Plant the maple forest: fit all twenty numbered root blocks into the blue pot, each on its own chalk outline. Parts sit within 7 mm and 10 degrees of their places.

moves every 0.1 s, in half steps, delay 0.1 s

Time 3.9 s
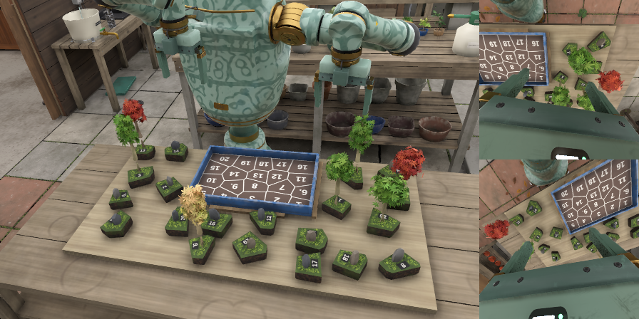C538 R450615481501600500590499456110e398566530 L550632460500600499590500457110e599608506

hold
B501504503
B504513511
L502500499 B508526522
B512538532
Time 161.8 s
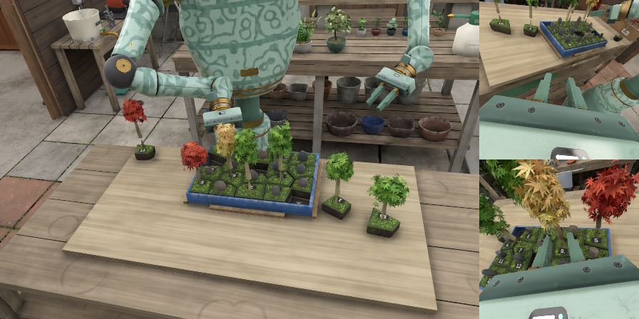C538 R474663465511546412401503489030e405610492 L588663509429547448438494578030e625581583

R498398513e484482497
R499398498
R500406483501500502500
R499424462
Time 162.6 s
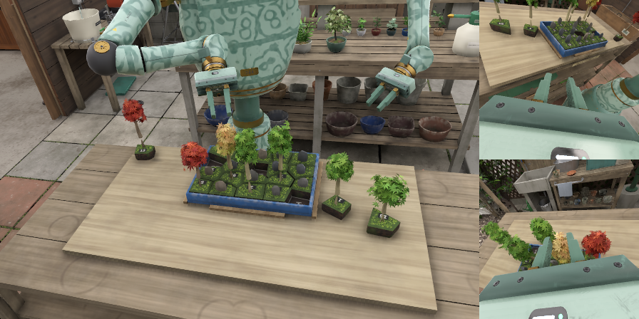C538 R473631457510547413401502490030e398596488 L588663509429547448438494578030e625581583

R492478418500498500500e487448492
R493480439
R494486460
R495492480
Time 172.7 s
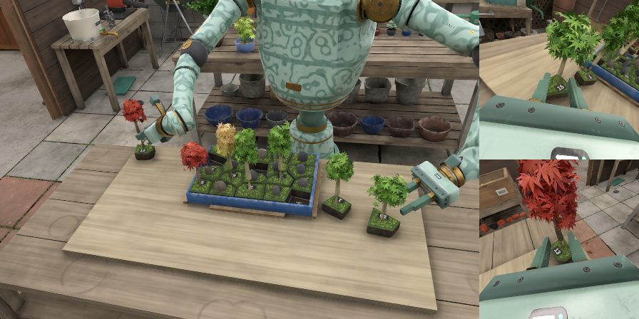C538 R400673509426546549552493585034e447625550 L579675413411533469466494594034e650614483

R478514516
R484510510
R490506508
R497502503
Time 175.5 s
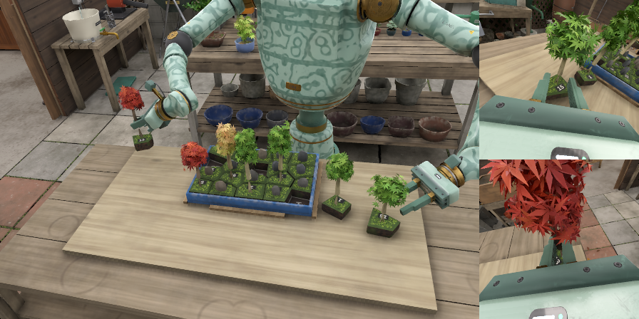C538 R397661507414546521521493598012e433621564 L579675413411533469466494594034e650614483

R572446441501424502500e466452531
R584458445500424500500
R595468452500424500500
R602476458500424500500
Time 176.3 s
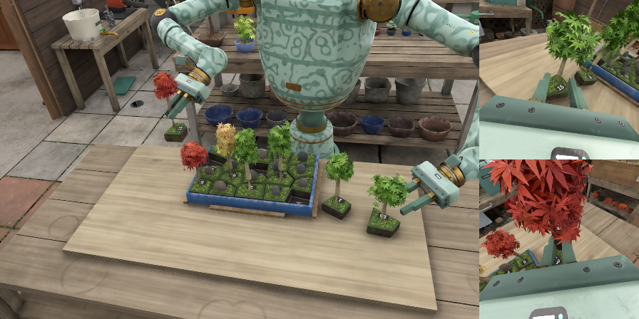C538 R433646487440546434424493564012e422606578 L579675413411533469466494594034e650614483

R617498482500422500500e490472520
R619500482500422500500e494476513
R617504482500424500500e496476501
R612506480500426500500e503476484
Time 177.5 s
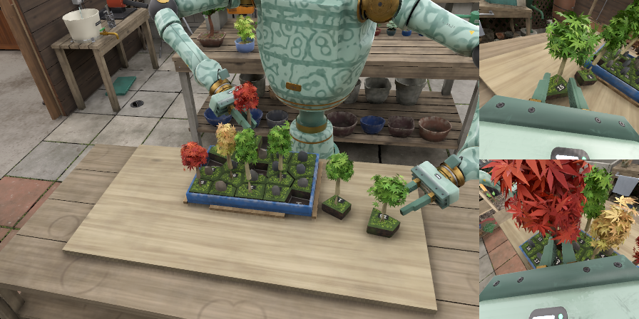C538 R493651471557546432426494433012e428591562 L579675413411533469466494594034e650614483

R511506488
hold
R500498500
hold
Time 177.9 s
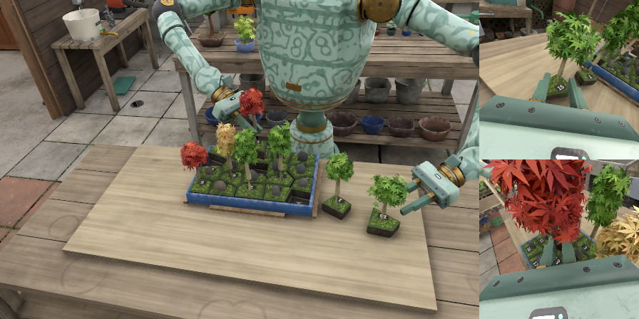C538 R496652467562546436431493428012e431592557 L579675413411533469466494594034e650614483

hold
hold
R498498501
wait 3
R501498497501500502500 L498496501499502498500
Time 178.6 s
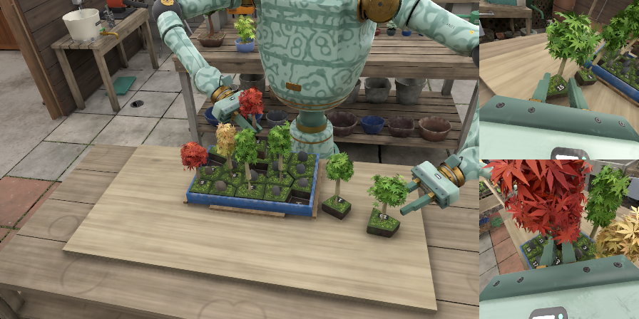C538 R495652467562546436431493428012e431592557 L579675413411533469466494594034e650614483

R500502494 L496492499497502499500
R502512493503498501500 L488494496497502499500
R502526493503498501500 L479498495
R501536496 L469504492499500498500
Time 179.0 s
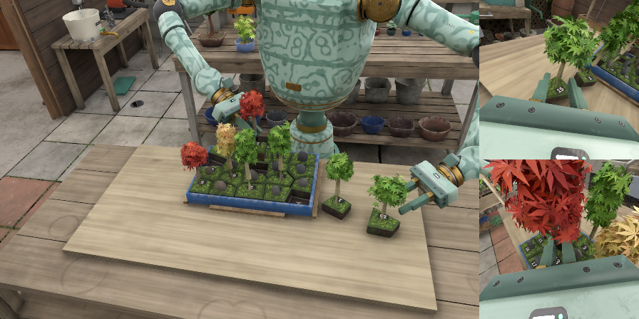C538 R496654466562547437431493428012e432592556 L577674413411533470467496594034e649613483

R499542498 L464508489499500498500
R500544500 L467510490
R500542500 L473508495
R501540502 L482506496
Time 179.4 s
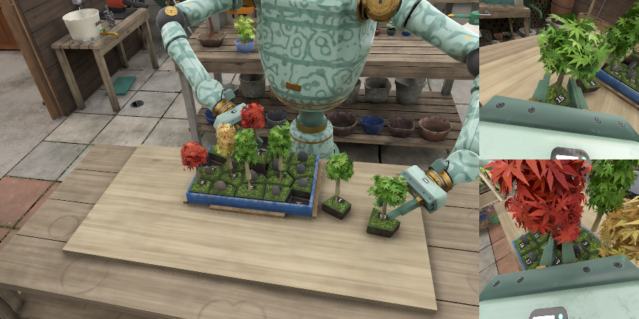C538 R496663465562547437431493428012e433599554 L570676411411534470467496594034e646617481

R501536502 L489502498
R501530502 L496500499
R500524500 L498500501
R500516500
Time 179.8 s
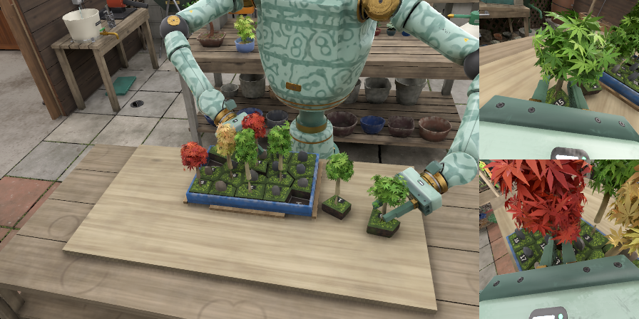C538 R496671465562547437432493427012e434606554 L568677410411534470467496594034e645619481

R500510500
hold
R501500502
R501500502500500500518 L501498502498500501475
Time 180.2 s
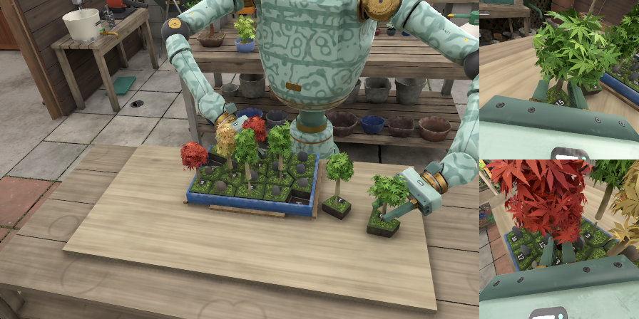C538 R496673465562548437431493428012e435608554 L568677410411534470467496594034e644619480

hold
hold
L500500500
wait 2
R491492510 L500484500
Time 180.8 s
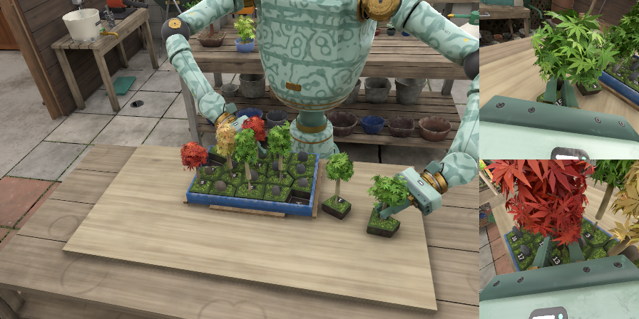C538 R496673465562548437431493428030e435608554 L568677410411534470467496594010e645619481

R479484520500502500500 L499470498
R461476535500508500500 L492458496
R444472545500514500500 L482456491
R425474552500520500500 L459456480500498500500
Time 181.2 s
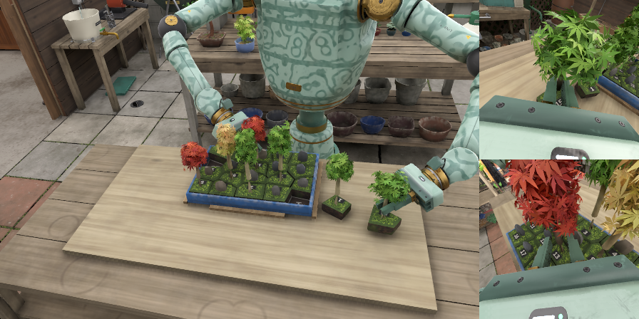C538 R493671468561548436431493428030e431606559 L568673410411534470467496594010e646616480

R413480554500522500500 L436460468
R407486554500522500500 L416462460500498500500
R404490553500522500500 L407464452499496498500
R404494553500522500500 L404468451
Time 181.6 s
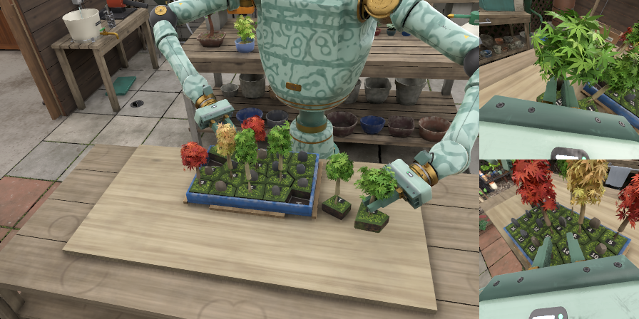C538 R474666480549548427420493441030e422602576 L556664404411534469466496594010e641616476

R403494551500524500500 L402470452498496501500
R403494551500524500500 L401470459498496501500
R402494552500522500500 L399468466500496500500
R402496553500522500500 L397462479499496498500
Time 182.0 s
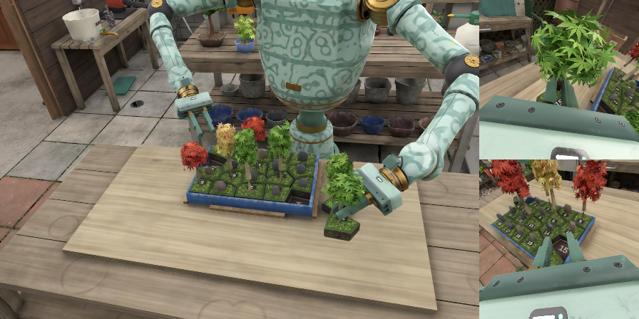C538 R454664491536548420411493455030e417601594 L536658393412534466463497593010e625618467

R403496551500522500500 L397458492499496498500
R413496548500522500500 L399454508500496500500
R424496542500518500500 L403454519500496500500
R445496532500512500500 L408452533498496501500
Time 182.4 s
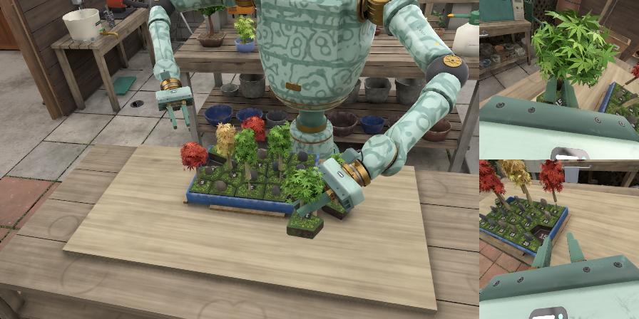C538 R434664501523548415405493470030e417600610 L514650391413534464461496592010e611613460

R463498521500506500500 L411450542498496501500
R481498511500504500500 L416448551500496500500
L420448556500496500500
L426448562500496500500e434390498
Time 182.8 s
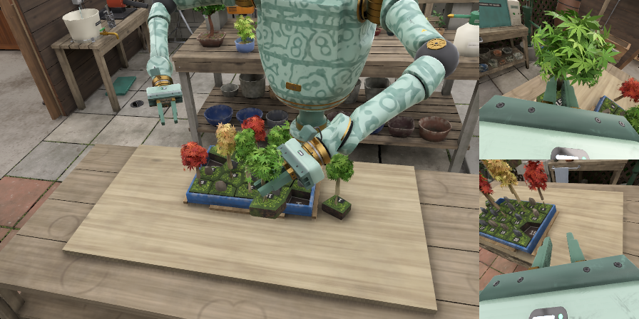C538 R425663506518548414403493476030e418599615 L494640399414533462459497591010e600599456

L431450564499496498500e432400507
L435450567499494498500
L436450571
L438450577500496500500e439432526
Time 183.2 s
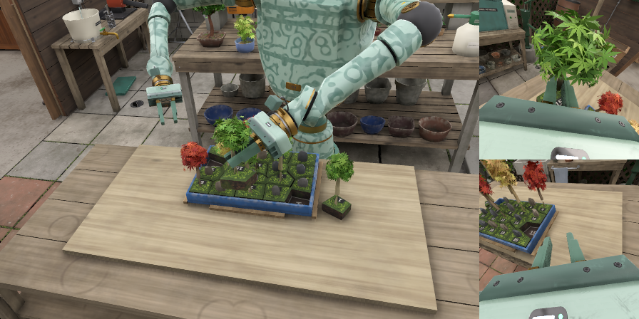C538 R425663506518548414403493476030e418599615 L479630412415533459456497590010e586578457

L441450580500496500500e449450524
L442454582500496500500e453464523
L443456586e455472522
L445462589500496500500e452474525
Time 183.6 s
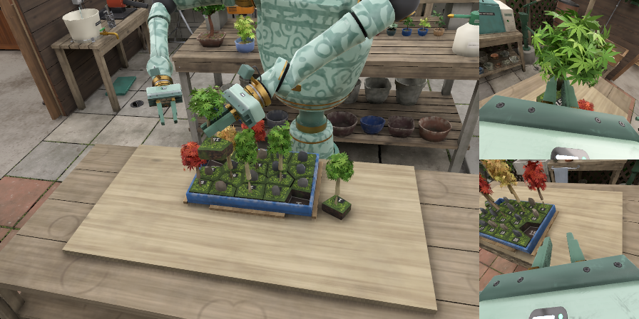C538 R425663506518548414403493476030e418599615 L466620429416533457453497588010e574567462

L448472594e444472533
L454488597500496500500e440480534
L460506597e439494532
L471528591501498502500e447512523
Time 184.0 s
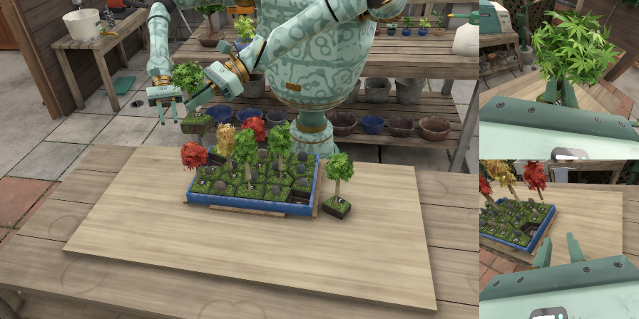C538 R425663506518548414403493476030e418599615 L455614448417534455451497587010e563561468

L484548582501498502500
L498568573501496502500
L508584565
L519594555500498500500
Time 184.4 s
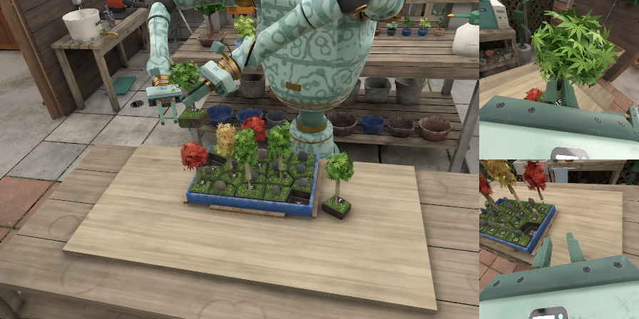C538 R425663506518548414403493476030e418599615 L450624465418534453449497586010e553566472

L525594542500498500500e478570497
L526588533500498500500e479568501
L526578525e494572494
L521560518e505570490
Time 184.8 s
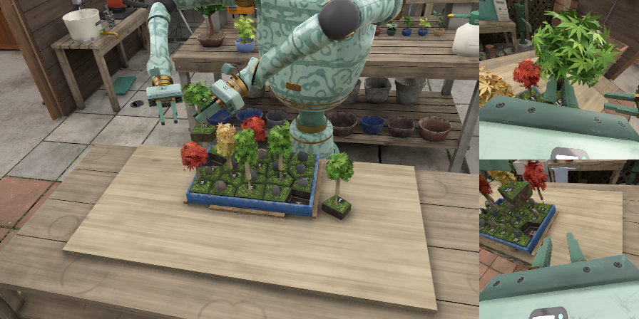C538 R425663506518548414403493476030e418599615 L455643475419534451448497585010e547581471

L517544511e509554490
L510522503
hold
hold
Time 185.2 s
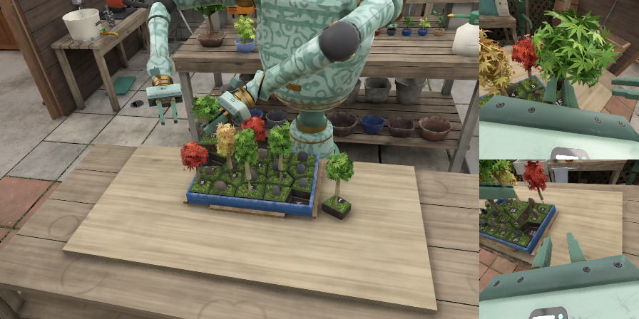C538 R425663506518548414403493476030e418599615 L458653477420534451447497585010e549592469

L501498502
L501500502500498500500
L497516503503498501500
L495532504505498502500
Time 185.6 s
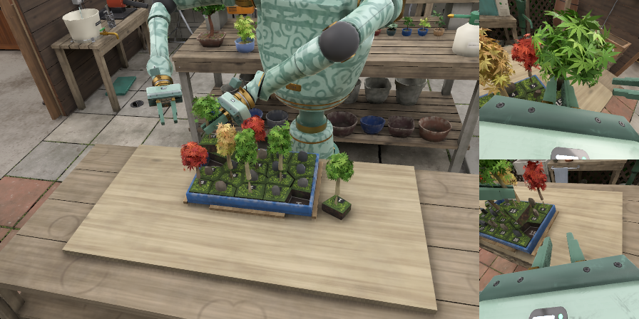C538 R425663506518548414403493476030e418599615 L458654477420534451447497584010e549592469

L498542505505498502500
L499542503e499544504
L499542503e504552505
L501542502
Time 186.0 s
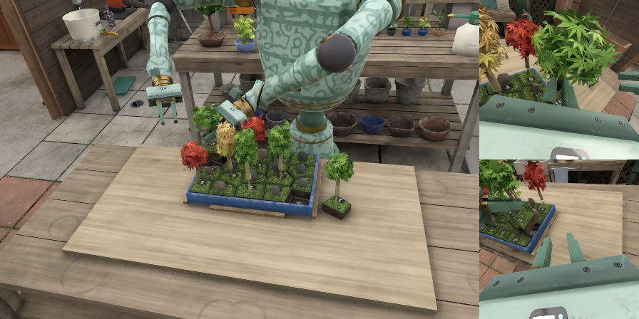C538 R425663506518548414403493476030e418599615 L457663477420534450446494584010e548600471

L503540501
L503536501
L501528502
L501524502e506528504
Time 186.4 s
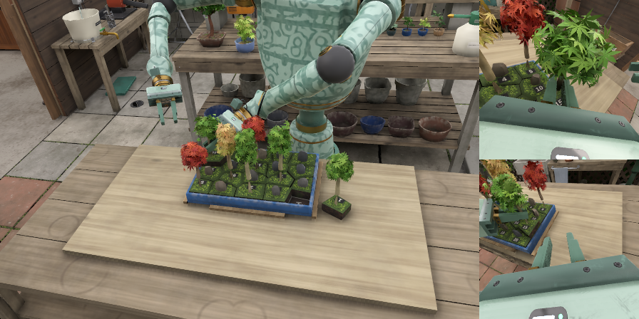C538 R425663506518548414403493476030e418599615 L457671477420534450445494584010e548608472

L501516502e511528500
L501512502501500502519e511526500
hold
hold
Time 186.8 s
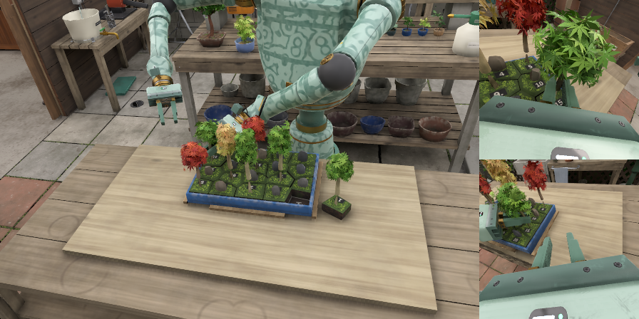C538 R425663506518548414403493476030e418599615 L457675478420534450446494584027e549613473

L502500499
hold
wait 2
L513494508
L529486517500500500504
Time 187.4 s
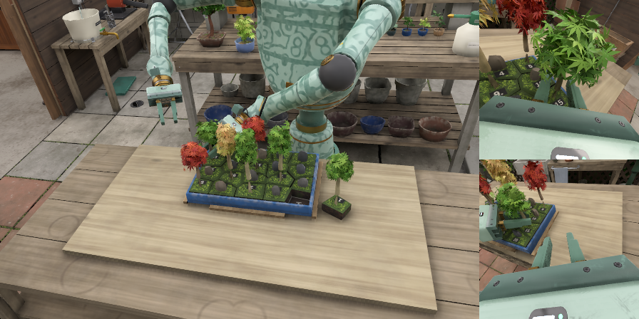C538 R425663506518548414403493476030e418599615 L457675478420534450446494584029e550614473

L549476530
L564468537
L575458544501506497500e543484470
L577446543501512497500e545468465
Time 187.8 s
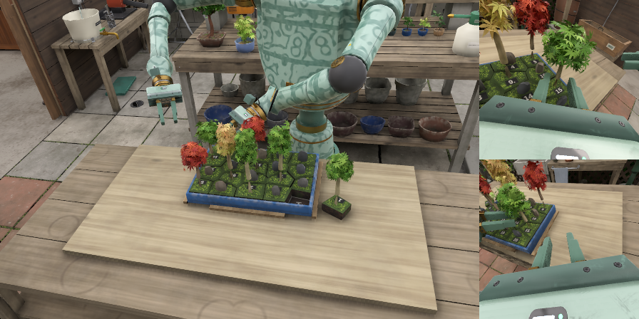C538 R425663506518548414403493476030e418599615 L468669484420534451446494584033e555614469

L567434534501516497500e545452465
L550426521501518497500e542438468
L527418503499518498500e537416472
L506414487499518498500
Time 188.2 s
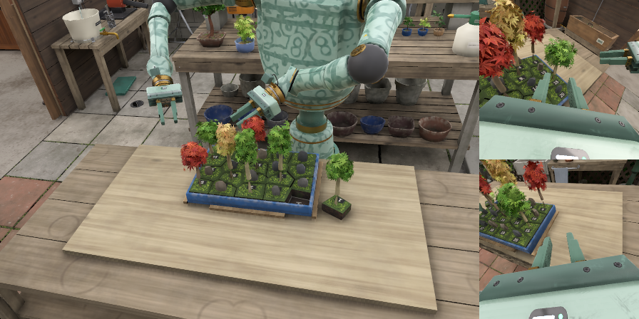C538 R425663506518548414403493476030e418599615 L480655490415536461456494590033e565604462

L492412471499520496500
L488414460501520496500
L503424448501520497500
L520436438501518497500
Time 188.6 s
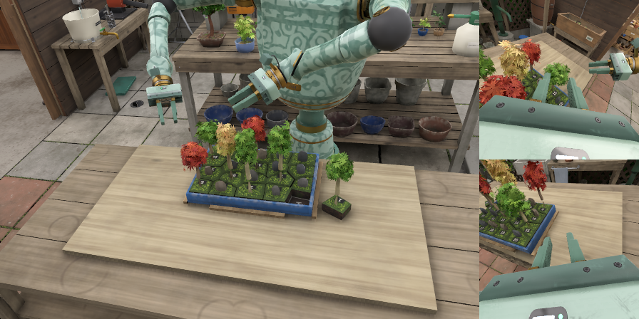C538 R425663506518548414403493476030e418599615 L479637484411538473469495595033e573583458

L545452429501520496500
L563466425501522496500
L575480425501522496500
L580490427501522497500
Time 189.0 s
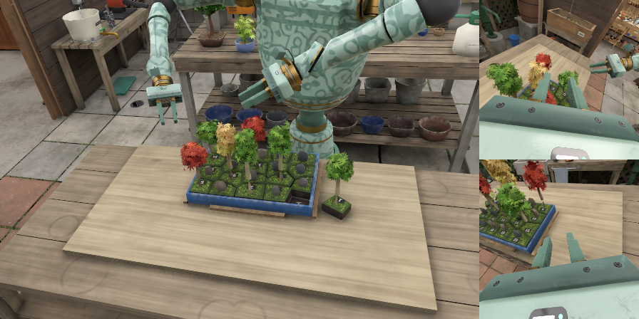C538 R425663506518548414403493476030e418599615 L489628469409539486483496599033e595571458

L584498432501524497500
L589506435501524496500
L591510438501524496500
L591512440501524496500
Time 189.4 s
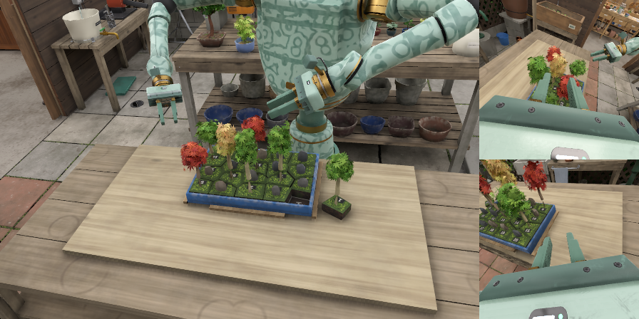C538 R425663506518548414403493476030e418599615 L507628455409541501500496600033e620575462

L589514441501524496500
L589516441499522498500e549548519
Re500502500 L589520441499522498500e533542516
L592524442501524496500
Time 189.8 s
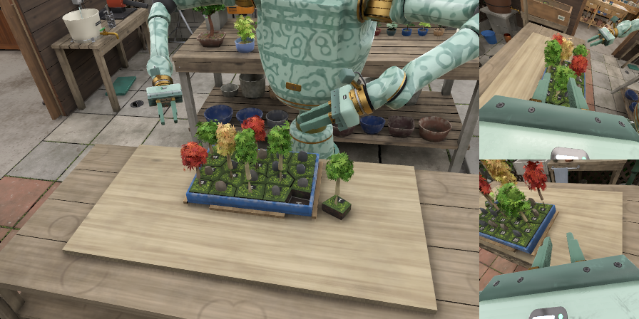C538 R425663506518548414403493476030e418599615 L527631442411543515516497599033e634584467

L590526443501524496500
L588534444499524496500
L584542445499522498500
L578550449499522498500
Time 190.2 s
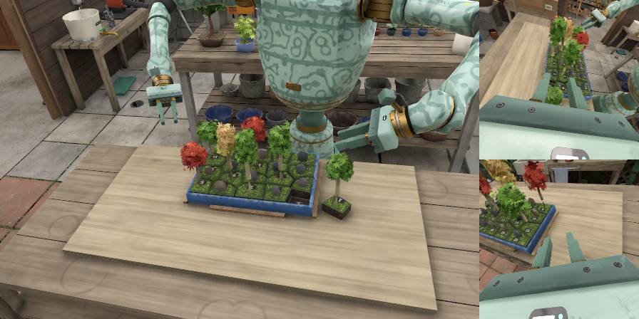C538 R425663506518548414403493476030e418599615 L546637430416546529532498595033e636589467

L561560457499522496500
L540570469499520496500
L514578486499518498500
L494584500499518498500
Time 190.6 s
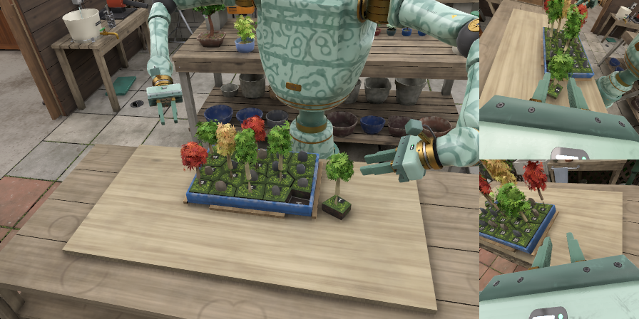C538 R425663506517548414403493476030e418599615 L559651422422547540545498589033e626594462

L474584511
L464578517
L466558518500502500500
L476538515
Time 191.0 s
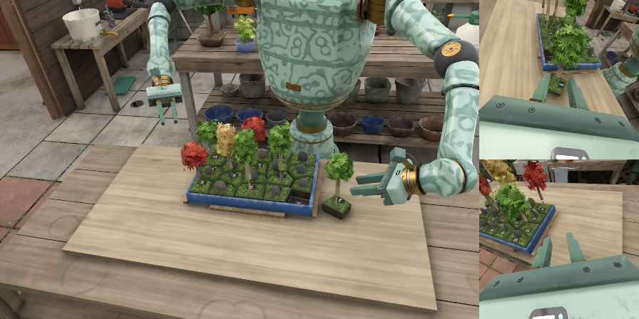C538 R425663506518548414403493476030e418599615 L554667424425548546551498586033e614605459

L487518507
hold
hold
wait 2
L491504510499500503500
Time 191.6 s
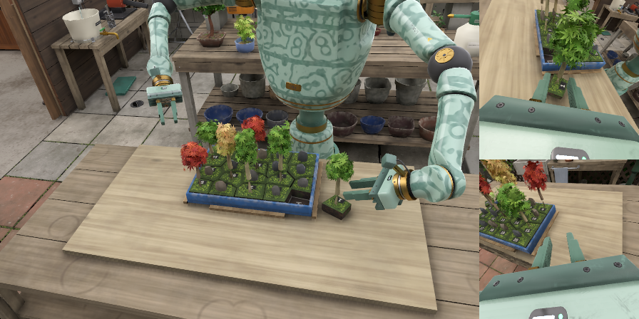C538 R425663506518548414403493476030e418599615 L552671425425548546551498586033e611608459

L483508519
L476514523499500503500
L474514522499498503500
L473514520
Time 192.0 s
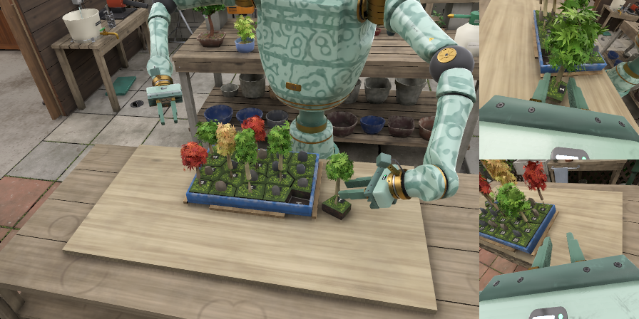C538 R425663506518548414403493476030e418599615 L549673428424547546551499586033e613608459

L478514516
L484510510
L491504505
L497500503
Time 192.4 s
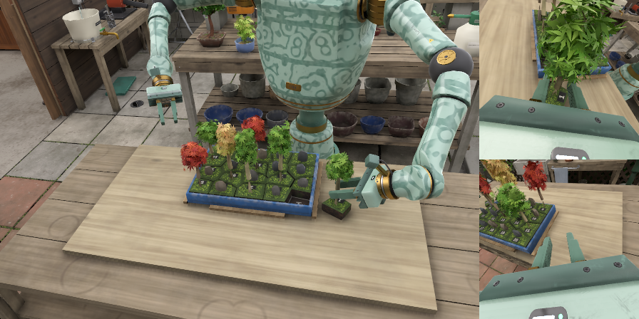C538 R425663506518548414403493476030e418599615 L544676431424547545551500586033e612609459

L499500503
hold
L500500500500500500476
hold
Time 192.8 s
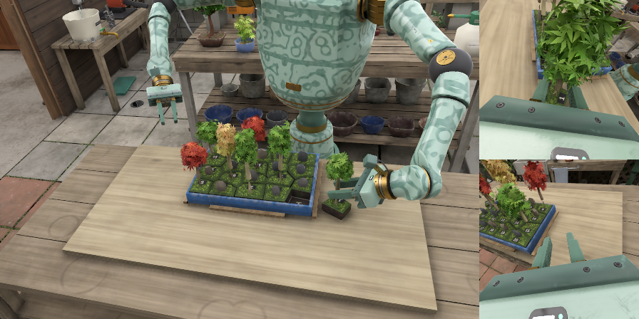C538 R425663506518548414403493476030e418599615 L543676431424547545551500586033e612609459

hold
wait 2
L501498502500500500497
L501498502500500500507
hold
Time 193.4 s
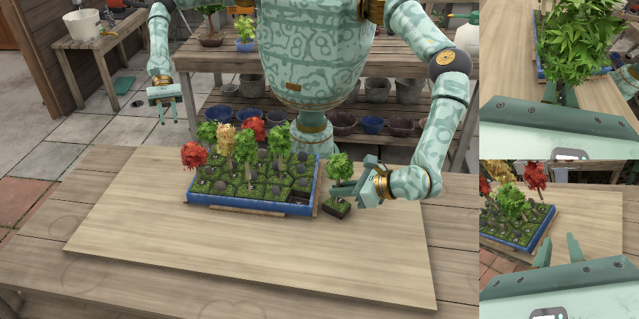C538 R425663506518548414403493476030e418599615 L543676431424547545551500586011e612609459

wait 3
L500486500
L500470500500498500500
L495450498498488501500
L486436496500476500500
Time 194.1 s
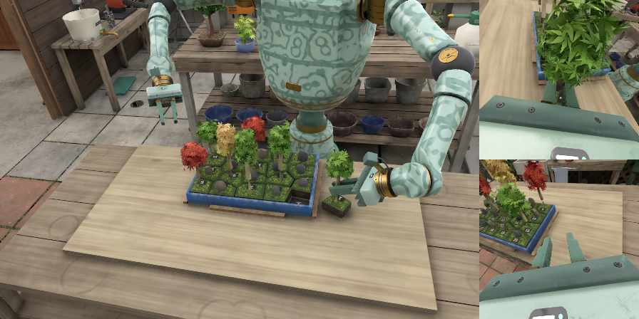C538 R425663506518548414403493476030e418599615 L543673431424547545550500586012e614608459

L465426497500468500500
L447426500500464500500e544456512
L434438504500464500500e529462509
L429454508500464500500e511474502
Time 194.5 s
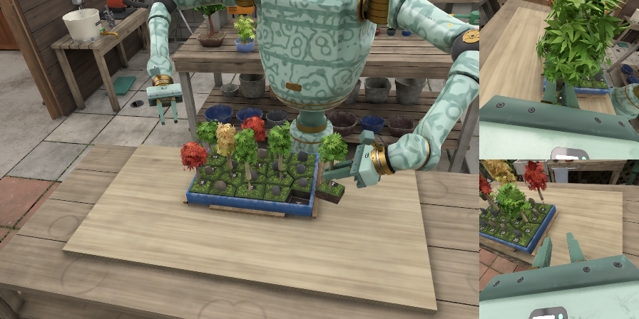C538 R425663506518548414403493476030e418600615 L536659431416547528531500595012e625599462

L432470511499468503500e499484498
L441484514499474503500e492490496
L456494513500482500500e487494494
L470500511500488500500
